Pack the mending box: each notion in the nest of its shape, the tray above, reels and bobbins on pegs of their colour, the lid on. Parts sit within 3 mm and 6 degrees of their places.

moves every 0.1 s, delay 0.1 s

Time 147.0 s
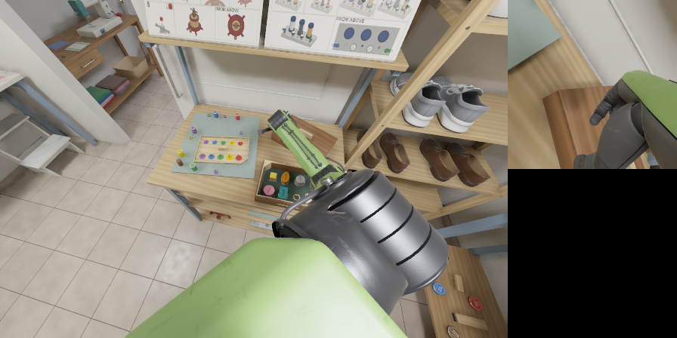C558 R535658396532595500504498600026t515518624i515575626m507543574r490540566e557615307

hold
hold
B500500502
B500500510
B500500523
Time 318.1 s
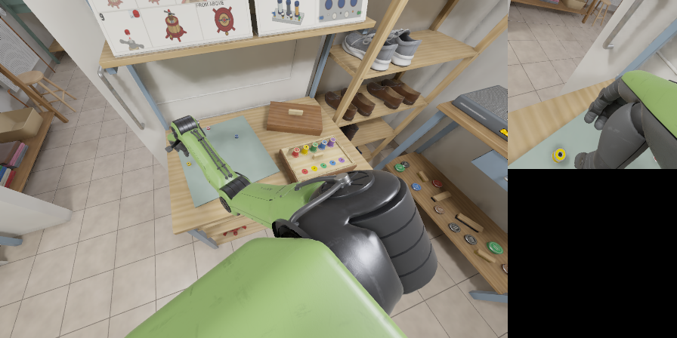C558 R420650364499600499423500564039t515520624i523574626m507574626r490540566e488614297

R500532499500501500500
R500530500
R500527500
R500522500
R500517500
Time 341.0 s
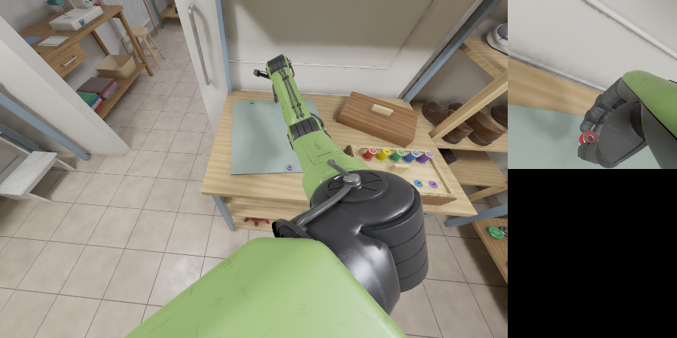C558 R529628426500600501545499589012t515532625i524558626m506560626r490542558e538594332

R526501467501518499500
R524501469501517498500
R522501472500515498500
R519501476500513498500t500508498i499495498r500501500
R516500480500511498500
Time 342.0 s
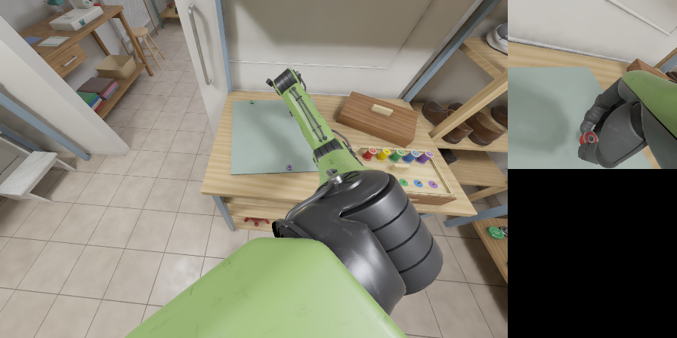C558 R546629404505600504576494564012t515532625i524557625m506560626r490542558e557602322

hold
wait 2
B500500497
B500500487
B500500471
B500500455
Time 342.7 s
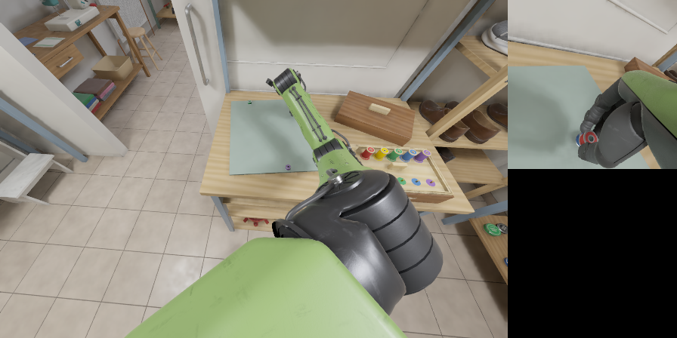C558 R546629404505600503576494564012t515532625i524557625m506560626r490542558e556602322

R502500499500500500500 B500500442
B500500433
B500500427
R500499500 B500500425
B500500427
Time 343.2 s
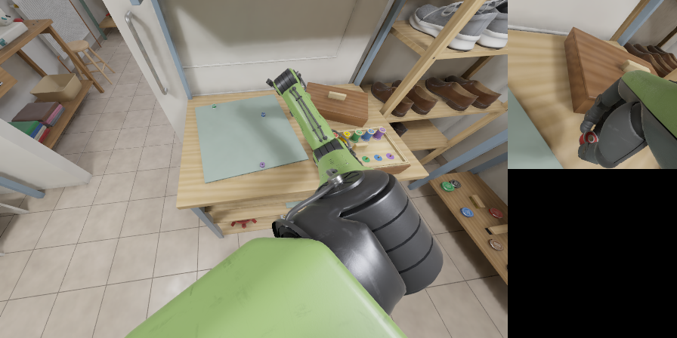C558 R547629404506600503576494564012t515532625i524557625m506560626r490542558e554602323

B500500432
B500500440
B500500452
R499500499 B500500466
B500500481
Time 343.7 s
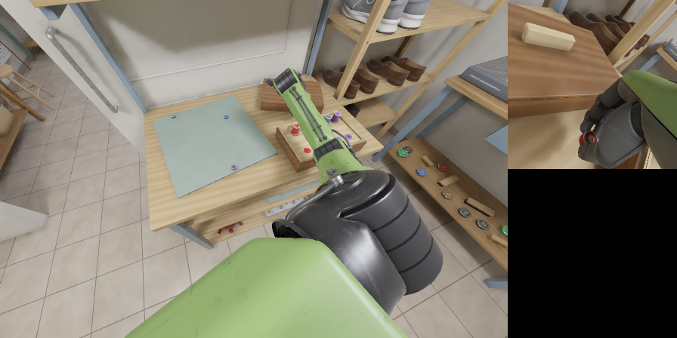C558 R547629404505600503576494564012t515532625i524557625m506560626r490542558e555602322

R498500500t499509498i499496499
hold
hold
hold
hold
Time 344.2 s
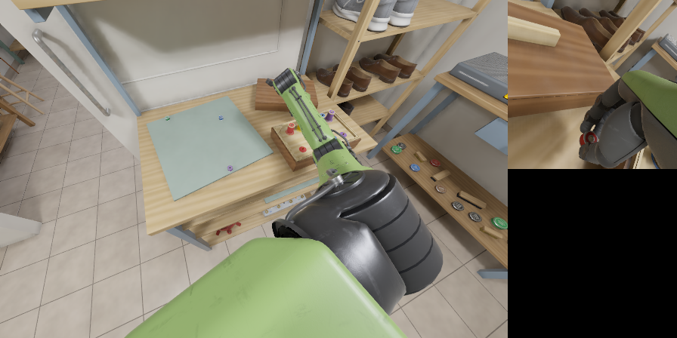C558 R546629404505600503576494565012t514531625i524557626m506560626r490542558e557602322

hold
R499497500
R499492500e500493500
R500487500t501509498e500486500
R500482500e500481499
R500478499e500479500
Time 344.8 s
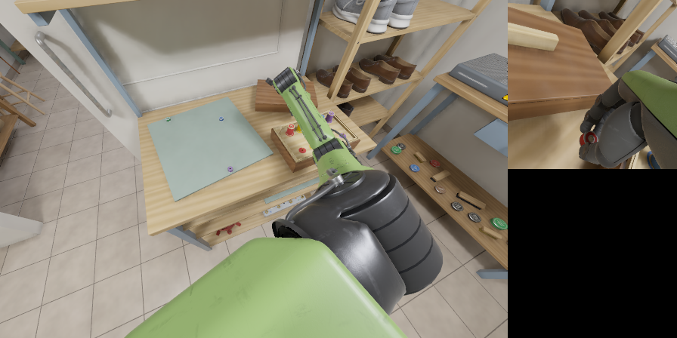C558 R546628404505600503576494565012t514531625i524557626m506560626r490542558e557602322

R500473500e500477501
R500474500e500477501
R500477500e500478500
R500479499e500479500
R500479500e500479500
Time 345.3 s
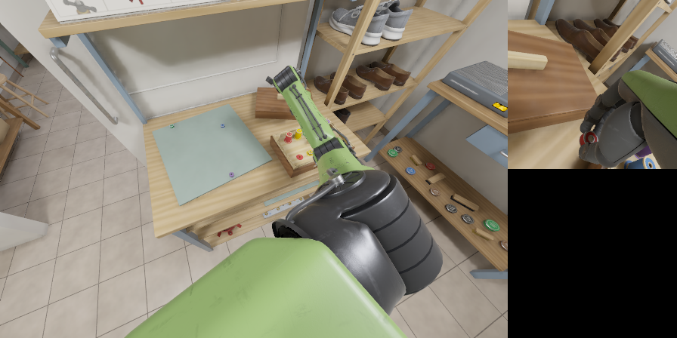C558 R546627404505600503576494565012t514531625i524557626m506560626r490542558e557602322

R500480500e500479500
R500479500t502509498e500479500
R499480499e500479500
R499478500e500479500
R500479500e500479500
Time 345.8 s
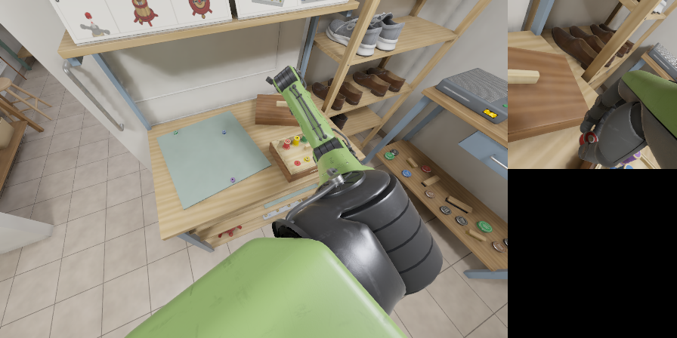C558 R546627404505600503576494564012t515531625i524558626m506560626r490542558e557602322

R500479500e500479500
R500478500e500479500
R500480499e500480500
R500480499e500480500
R500480500e500480500
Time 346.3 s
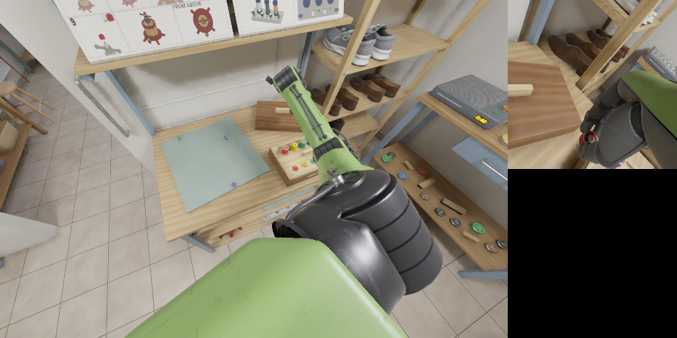C558 R546627404505600503576494564012t515531625i524558626m506560626r490542558e557602322

R500480500e500480500
R500480500e500480500
R500480500e500480500
R500480500e500480500
R500481500e500480499
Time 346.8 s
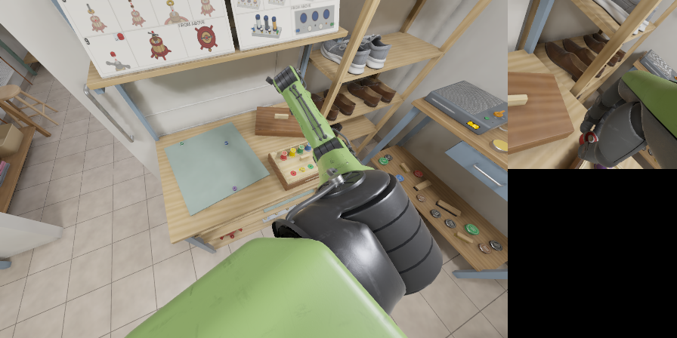C558 R546627404505600503576494564012t515531625i524558626m506560626r490542558e557602322

R499484499e500481498
R499489499e500485498
R500495500
hold
hold
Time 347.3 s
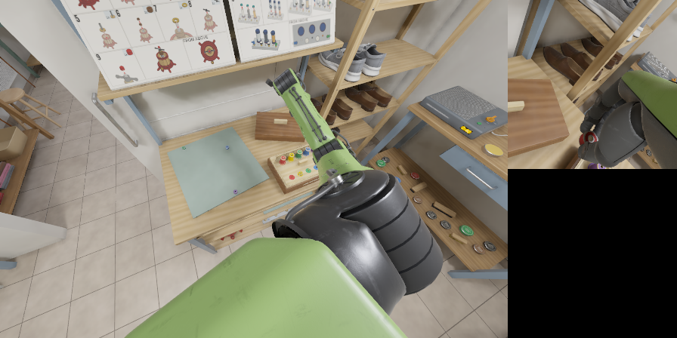C558 R546629404505600503576494565012t515531625i524558626m506560626r490542558e557602322

hold
hold
R499505490500500499500
R499513480500501498500
R499520470500501498500
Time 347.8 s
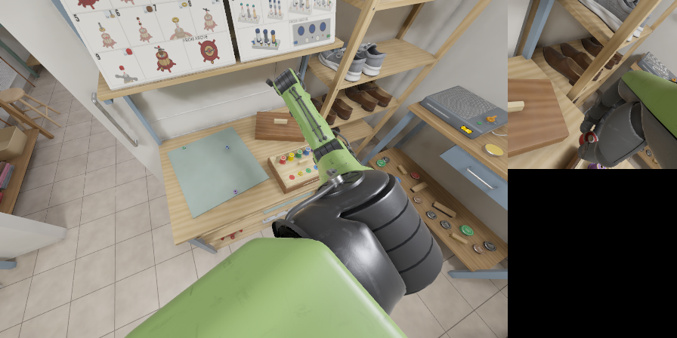C558 R546629403506600503576493565012t515531625i524558626m506560626r490542558e557603321

R499524464500500497500
R499528458501498497500
R499530454501495498500
R499531453501491498500
R499532453501487499500t500509497
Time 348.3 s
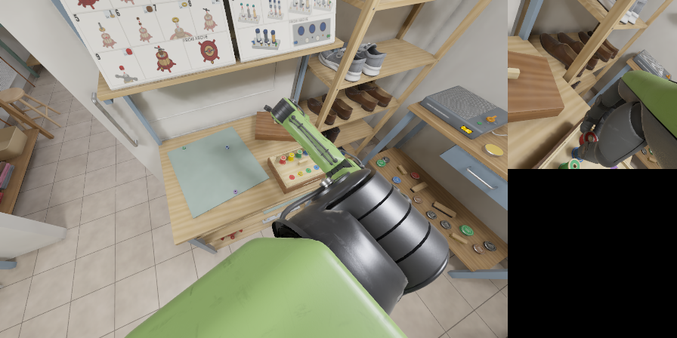C558 R546642384510599505574489566012t515531625i524558626m506560626r490542558e568610306

R499531454500484500500
R500530455499482501500
R499529459498482502500
R499526464497484503500
R499522468497487503500
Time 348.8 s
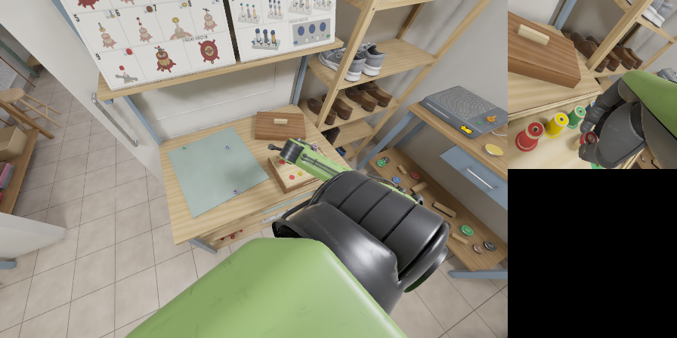C558 R546658360508599508552488585012t514532625i524558626m506560626r490542558e587608287

R500518473497489503500
R499512484498493502500
R499505494
hold
hold
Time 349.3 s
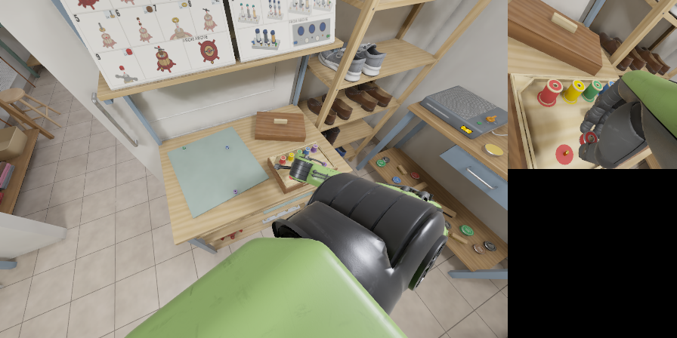C558 R546665349503600506538494592012t514532625i524558626m506560626r490542558e594602280

R499504501498503500500
R498509502497505499500
R497517502496504499500
R498523502495501500500
R499522502496497500500
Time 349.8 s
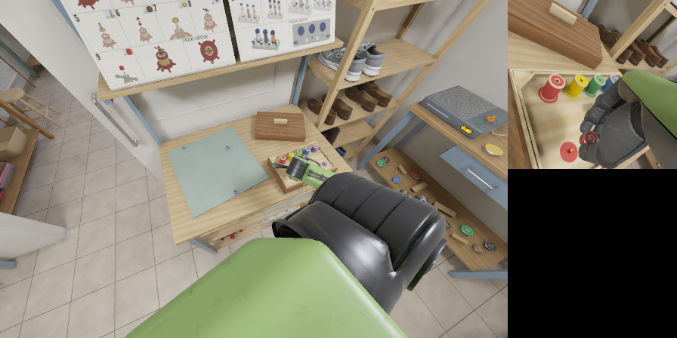C558 R546669350504600502542497591012t514532625i524558626m506560626r490542558e589608279

R500517501498494500500
R501511500500493501500
R501507499500494501500
R500504500500495500500
R500503500500497500500
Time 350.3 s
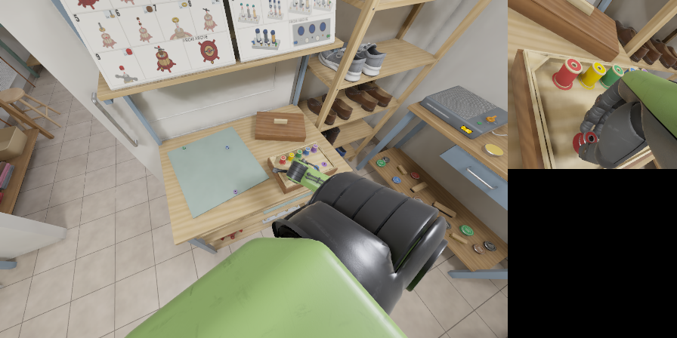C558 R546677350504600499534500594012t514532625i524558626m506560626r490542558e587611276

R500503500500498500500
R500502500500498500500
R500502499500498500500
R500502499500498500500
R499502500500498500500
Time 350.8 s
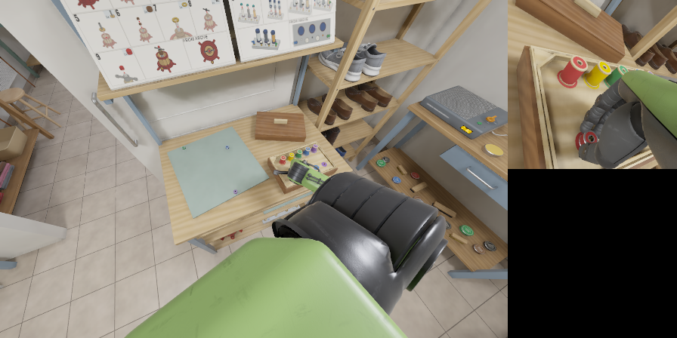C558 R546679350504600499530500595012t514532625i524558626m506560626r490542558e587611276

hold
R499501500500499500500
R500501500
hold
hold
